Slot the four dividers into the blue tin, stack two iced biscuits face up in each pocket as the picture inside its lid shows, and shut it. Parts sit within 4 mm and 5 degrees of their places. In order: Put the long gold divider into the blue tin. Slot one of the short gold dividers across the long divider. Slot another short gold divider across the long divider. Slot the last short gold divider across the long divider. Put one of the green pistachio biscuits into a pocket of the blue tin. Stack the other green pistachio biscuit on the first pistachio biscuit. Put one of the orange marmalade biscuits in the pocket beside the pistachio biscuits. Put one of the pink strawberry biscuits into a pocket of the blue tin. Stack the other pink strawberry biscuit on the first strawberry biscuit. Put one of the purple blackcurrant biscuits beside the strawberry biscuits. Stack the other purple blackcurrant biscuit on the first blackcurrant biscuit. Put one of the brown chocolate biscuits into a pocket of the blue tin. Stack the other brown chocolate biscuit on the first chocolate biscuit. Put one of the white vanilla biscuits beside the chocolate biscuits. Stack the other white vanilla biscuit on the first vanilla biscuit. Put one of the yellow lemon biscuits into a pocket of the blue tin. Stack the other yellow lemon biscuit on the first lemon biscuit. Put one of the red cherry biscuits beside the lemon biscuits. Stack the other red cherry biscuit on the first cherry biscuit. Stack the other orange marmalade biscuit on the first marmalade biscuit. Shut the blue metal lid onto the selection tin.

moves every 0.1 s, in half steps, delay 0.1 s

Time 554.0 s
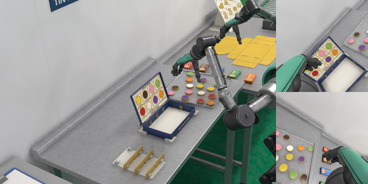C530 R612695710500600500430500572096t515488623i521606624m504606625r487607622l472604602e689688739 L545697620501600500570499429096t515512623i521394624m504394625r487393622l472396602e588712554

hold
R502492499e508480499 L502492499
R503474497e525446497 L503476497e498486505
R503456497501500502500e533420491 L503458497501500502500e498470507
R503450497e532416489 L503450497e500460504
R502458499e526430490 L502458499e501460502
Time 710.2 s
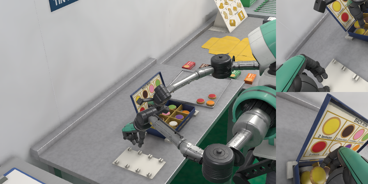C530 R504753621501600500470500595025t515519624i515574626m506544566r490541560l478541554e586697638 L485738556500600500560500420014t515468624i523438626m507439625r490460566l479461559e551694470

hold
hold
hold
hold
R500516500
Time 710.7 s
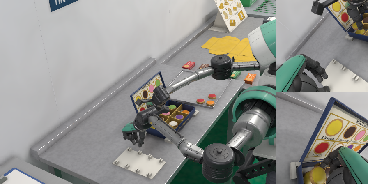C530 R503753620500600500470500595025t515519624i515574626m506544566r490541560l478541554e586697637 L485738556500600500560500420014t515468624i523438626m507439625r490460566l479461559e551694470

R498534501
R500542500
R500536500t500504499i500495499
R500522500t500501500i500498500
R501508502t500499500i500501500
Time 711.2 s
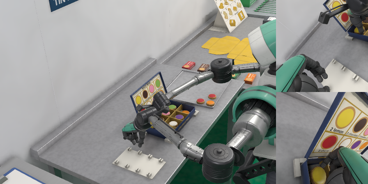C530 R503761620500600500469500595026t515518624i515574625m506544566r490541560l478541554e586700636 L485738556500600500560500420014t515468624i523438626m507439625r490460566l479461559e551694470

Rt500499500i500502500
Rt500499500i500503500
R500500500499500498500t500498500
Ri500503500
hold
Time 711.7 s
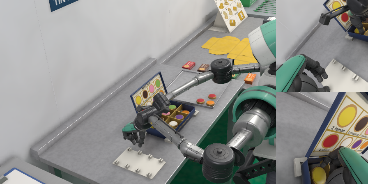C530 R503762620501600500469500595029t515516624i515575625m506544566r490541560l478541554e586701635 L485737556500600500560500420014t515468624i523438626m507439625r490460566l479461559e551694470

Rt500501500i500503500
R501496502t500501500i500504500
R501476502
R505456507t500498500i501506500
R529458525t500497500i500505500m500500503r500500502l500500502e516486558
R560472548i500502500m500500506r500498503
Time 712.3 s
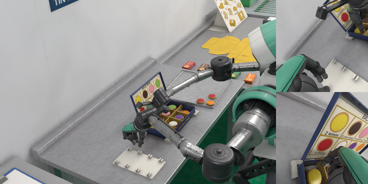C530 R504756621501600500469500595032t515515624i516581625m506544566r490541560l478541554e586699637 L485738556500600500560500420014t515468624i523438626m507439625r490460566l479461559e551694470

R579484564500502500500m500500506r500498503
R587490569i500499500m500500505r500499503l500500502
R590494570
R590494570499502498500
R590496570r500501502l501500501
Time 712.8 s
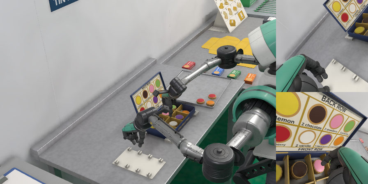C530 R524752638500600500470500595034t515513624i515581625m506543574r490539564l478541557e598697663 L485738556500600500560500420014t515468624i523438626m507439625r490460566l479461559e551694470

R590498570499502498500
R591500572e585502570
R591500572500502500500l500499501
R590502570
R588504571499502498500
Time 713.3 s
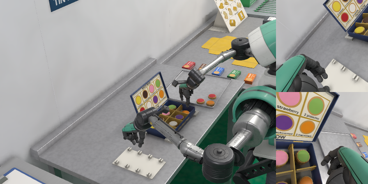C530 R548752656499600500472500596034t515513624i515581625m506544574r490540566l478540559e620696683 L485738556500600500560500420014t515468624i523438626m507439625r490460566l479461559e551694470

R588506571501502497500
R588506571l501499501
R590506570500502500500
R587508569
R587510567499502498500
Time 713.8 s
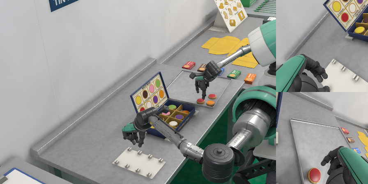C530 R571754675499600500473500596034t515513624i515581625m506544574r490540566l479539560e648695693 L485738556500600500560500420014t515468624i523438626m507439625r490460566l479461559e551694470

R580510561501502497500
R559516546
R535520529
R517514515
R506506504500502500500
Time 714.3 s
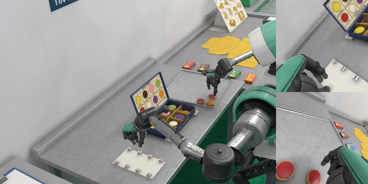C530 R586758687500600500474500596034t515513624i515581625m506544574r490540566l479539560e672695692 L485737556500600500560500420014t515468624i523438626m507439625r490460566l479461559e551694470

hold
hold
R500514500
R500528500
R500534500
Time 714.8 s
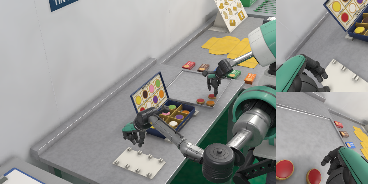C530 R586760687500600500475500597034t515513624i515581625m506544574r490540566l479539560e672695692 L485737556500600500560500420014t515468624i523438626m507439625r490460566l479461559e551694470

R501528502
R503518501
hold
hold
hold
R500500500t500506500i499495500
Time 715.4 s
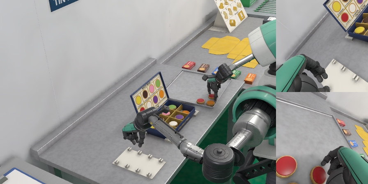C530 R587765687500600500475500597034t515513624i515581625m506544574r490540566l479539560e672697692 L485737556500600500560500420014t515468624i523438626m507439625r490460566l479461559e551694470

R500502500t500511500i499489500
Rt500503500i500497500l500500499
Rt501506499i501494499m500500497r500500497l500500498
R500502500l501500497
Rt501506499i501494499m500500497r500500497
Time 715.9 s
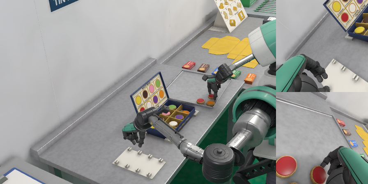C530 R587765687500600500475500597026t515519624i515576625m506544572r490540564l479539558e672697692 L485737556500600500560500420014t515468624i523438626m507439625r490460566l479461559e551694470

R500498500m500500497r500500497l501500497
R500492500m500500497
R497476497m500500497r500501498l500501498
R492462490
R476456471
R456458448500498500500m500501499r500501498l500501499e437490510
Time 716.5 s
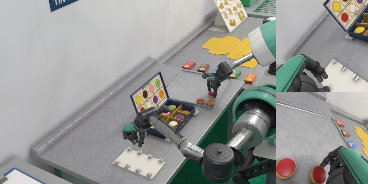C530 R586761686500600500474500597025t515519624i515575625m506544567r490541561l479540554e671696692 L485737556500600500560500420014t515468624i523438626m507439625r490460566l479461559e551694470

R438464430
R431472424
R430478420
R430478420500498500500
R430478420
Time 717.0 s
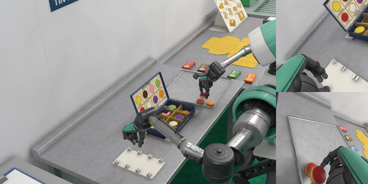C530 R571752669500600500474500596026t515519624i515575625m506545566r490541559l478541553e648695693 L485738556500600500560500420014t515468624i523438626m507439625r490460566l479461559e551694470

R432482419498498501500e392484467
R431488418498498501500e393460458
R429490418500496500500e395444447
R429494418e403454439
R429498418e412464434
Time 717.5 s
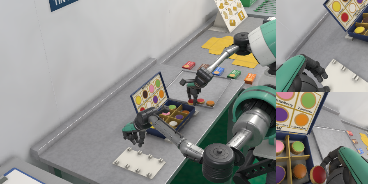C530 R553749648500600500472500596026t515519624i515575625m506545566r490541559l478541553e620689683 L485737556500600500560500420014t515468624i523438626m507439625r490460566l479461559e551694470

R429504418498498501500e418476427
R430506420e425492424
R430508420
R432514421500498500500
R433514423
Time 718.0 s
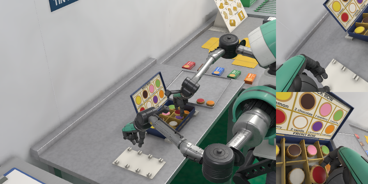C530 R534750627501600500471500596026t515519624i515575625m506545566r490541559l478541553e598684664 L485738556500600500560500420014t515468624i523438626m507439625r490460566l479461559e551694470

R437514428e459540424
R452510444499498503500e470550439
R468510461e483544457
R483506483e491524478
R494500496
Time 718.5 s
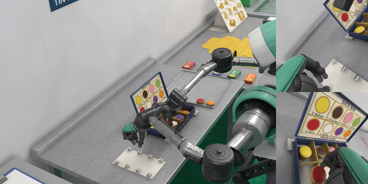C530 R520753610501600500469500595026t515519624i515575625m506545566r490541559l478541553e588693645 L485738556500600500560500420014t515468624i523438626m507439625r490460566l479461559e551694470

hold
hold
R500518500
R503534501e502530499
R503542501e504542499
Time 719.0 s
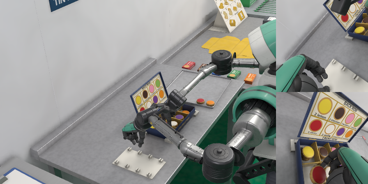C530 R519754609500600500469500595026t515519624i515575625m506545566r490541559l478541553e588695644 L485737556500600500560500420014t515468624i523438626m507439625r490460566l479461559e551694470

R503538503t501504500i500496500e501534497
R503524501t500501500i500499500
R503510501t500499500i500501500
R500500500t500499500i500501500
Rt500499500i500501500
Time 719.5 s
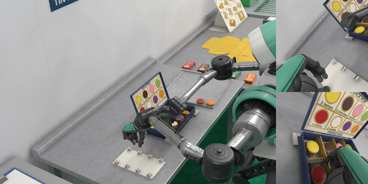C530 R519762610500600500469500595027t515519624i515576625m506545566r490541559l478541553e588701644 L485738556500600500560500420014t515468624i523438626m507439625r490460566l479461559e551694470

hold
hold
hold
hold
R501476502t500499500m500500501r500500501l500500501
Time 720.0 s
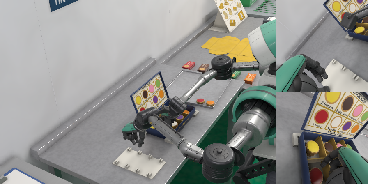C530 R519762610500600500469500595028t515518624i515577625m506545566r490541559l478541553e588701644 L485738556500600500560500420014t515468624i523438626m507439625r490460566l479461559e551694470

R505454507t500497500i500502500m500499504r500499504l500500502
R523454532t500495500i500503500m500499505r500499505l500500503
R545472560i500503500m500499505r500499505l500500502e531474574
R560484582500498500500m500500504r500500502l500500502e547468593
R567490590i500501500r500500502e556468594
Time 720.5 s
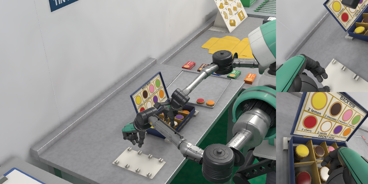C530 R524754616500600500469500595033t515514624i515580625m506543571r490540564l478541556e591696653 L485738556500600501560500420014t515468624i523438626m507439625r490460566l479461559e551694470

R568494591499498498500e565460588
R568496591499498498500l501498502e571464582
R568496591
R570502591501498497500
R568502591l500500501
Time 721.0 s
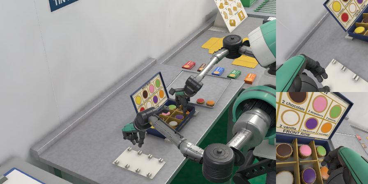C530 R541753639499600500467500594034t515513624i515580625m506544574r490540566l479539559e609688675 L485738556500600501560500420014t515468624i523438626m507439625r490460566l479461559e551694470

R568504591502498499500
R567506590500498500500
R567506590500498500500
R565508588
R560512582
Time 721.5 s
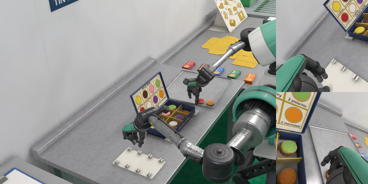C530 R559754663499600500465500594034t515513624i515580625m506544574r490540566l479539560e635687690 L485738556500600501560500420014t515468624i523438626m507439625r490460566l479461559e551694470

R545518560
R527522537502498499500
R513516516
hold
hold
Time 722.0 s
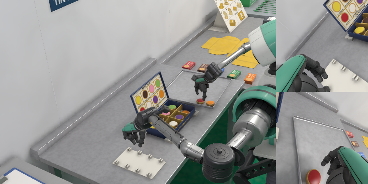C530 R569758677500600500464500593034t515513624i515580625m506544574r490540566l479539560e651689693 L485737556500600500560500420014t515468624i523438626m507439625r490460566l479461559e551694470

hold
R500514500
R501528502
R501534502
R501528502
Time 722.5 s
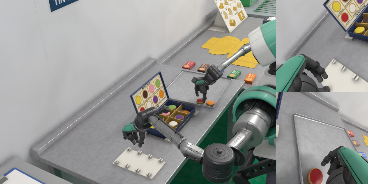C530 R569762677500600501464499593034t515513624i515580625m506544574r490540566l479539560e651690693 L485737556500600500560500420014t515468624i523438626m507439625r490460566l479461559e551694470

R502518499
hold
hold
hold
R500500500t500506500i500494500
R501502502t500511500i500489500
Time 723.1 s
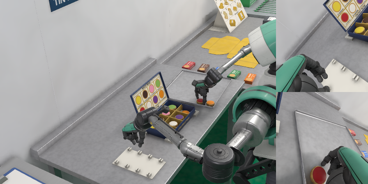C530 R569765677500600501464499593034t515513624i515580625m506544574r490540566l479539560e650692693 L485737556500600500560500420014t515468624i523438626m507439625r490460566l479461559e551694470

Rt500505500i500496500l500500499
Rt500506499i500496499m500500497r500500497l500500497
Rt500507499i501495499l501500497
Rt500506499m500500497r500500497
R500498500m500500497r500500497l501501498
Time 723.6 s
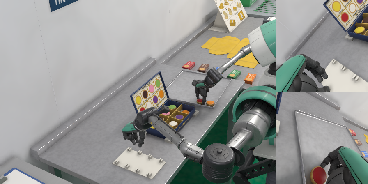C530 R569765677500600500464500593026t515518624i515574625m506544571r490540563l479539557e650692693 L485737556500600500560500420014t515468624i523438626m507439625r490460566l479461559e551694470

R500492500m500500497l500500498
R497476497m500500497r500501498l500501498
R492460490r500501498
R476452466e466476496
R458454441500502500500
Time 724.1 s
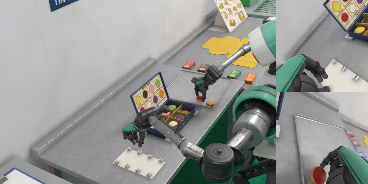C530 R568759676500600501464499593025t515519624i516574625m506544567r491541560l479540554e650690693 L485737556500600500560500420014t515468624i523438626m507439625r490460566l479461559e551694470

R442460424
R437468415499502498500
R433474412
R434478410498502501500
R434484410
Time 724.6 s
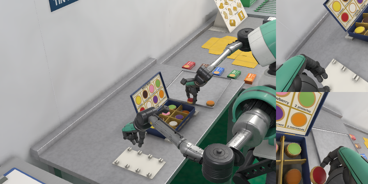C530 R553751655500600501466500594025t515519624i516574625m506544567r491541560l479540554e628686687 L485737556500600500560500420014t515468624i523438626m507439625r490460566l479461559e551694470

R434490410500502500500
R433496410500502500500
R433500410
R435504412498502501500
R435510412
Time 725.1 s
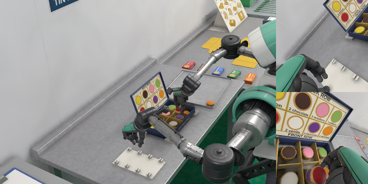C530 R535749631501600500468500595025t515519624i516574625m506544567r491541560l479540554e604687670 L485738556500600500560500420014t515468624i523438626m507439625r490460566l479461559e551694470

R437514415
R441516420501502502500e450526412
R454514437e464534426
R468510457e477526447
R483504479
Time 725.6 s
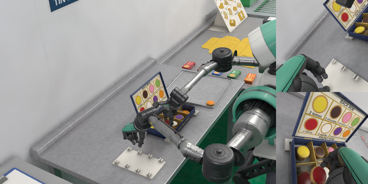C530 R521753611501600500469500595025t515519624i516574625m506544567r491541560l479540554e589693648 L485738556500600500560500420014t515468624i523438626m507439625r490460566l479461559e551694470

hold
hold
hold
R501518502
R499534503e501530497
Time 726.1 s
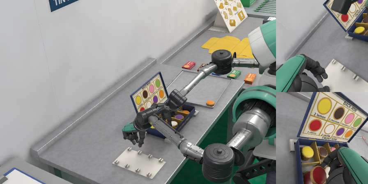C530 R519753610500600500469500595025t515519624i516574625m506544567r491541560l479540554e588694645 L485737556500600500560500420014t515468624i523438626m507439625r490460566l479461559e551694470

R499542503e500542494
R501538502t501504500i500496500m500500499l500500499e500534496
R501524502500500500500t500501500i500499500m500500499l500500499
R502510499t500499500i500501500m500500501l500500501
Rt500499500i500501500m500500501l500500501
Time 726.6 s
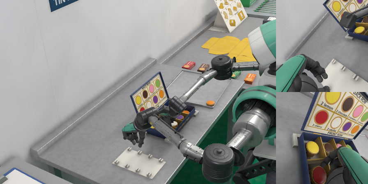C530 R519762610500600500469500595026t515518624i515575625m506544566r491541559l479540553e588701644 L485738556500600500560500420014t515468624i523438626m507439625r490460566l479461559e551694470

Rt500499500i500501500
Rt500499500i500501500
hold
hold
R501474502
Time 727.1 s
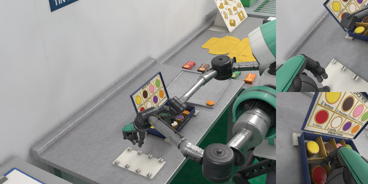C530 R519762610500600500469500595028t515517624i515576625m506544567r491541559l478540554e588701644 L485738556500600500560500420014t515468624i523438626m507439625r490460566l479461559e551694470

R507452506500502500500t500498500i500502500
R531454529500504500500t500496500i500504500m500500502r500500502l500500501
R556472555500508500500m500500504r500498503l500500502e530466570
R574484574500512500500m500500505r500498503e542450585
R583490581500512500500m500500504r500499503l500500502e551456587
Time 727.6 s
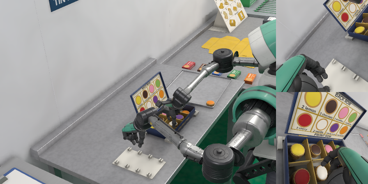C530 R527754617500600500473500596033t515514624i515580625m506544570r491540562l478540556e591696652 L485737556500600501560500420014t515468624i523438626m507439625r490460566l479461559e551694470

R586494582499512498500m500500503e559464584
R583496581499512498500l500500502e560450571
R583498581501514497500r499501502l501499502e563446561
R585500580501514497500l501499502e572464562
R586502582499512498500
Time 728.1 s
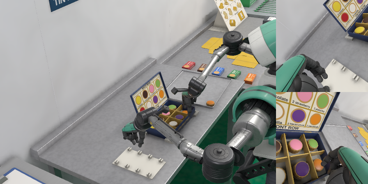C530 R549752639499600501484499599034t515513624i515580625m506543574r490540565l479540559e606683673 L485738556500600501560500420014t515468624i523438626m507439625r490460566l479461559e551694470

R584504583499512498500r500500501
R584508583499514498500
R583510581499514498500
R582510577502512499500
R577510571502510499500
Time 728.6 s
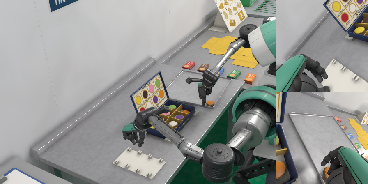C530 R570754660499600499495501600034t515513624i515580625m506543574r490540566l479539560e630682688 L485737556500600501560500420014t515468624i523438626m507439625r490460566l479461559e551694470

R557516553501508497500
R535522534499506498500
R515516516
R504506505
R500500500
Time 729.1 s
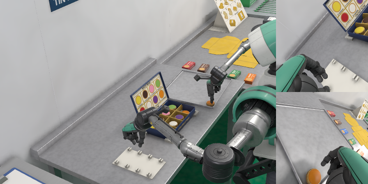C530 R581758670500600499500501600034t515513624i515580625m506543574r490540566l479539560e647684692 L485737556500600500560500420014t515468624i523438626m507439625r490460566l479461559e551694470

hold
R500502500
R501512502
R501522502
R503526501
R503524501
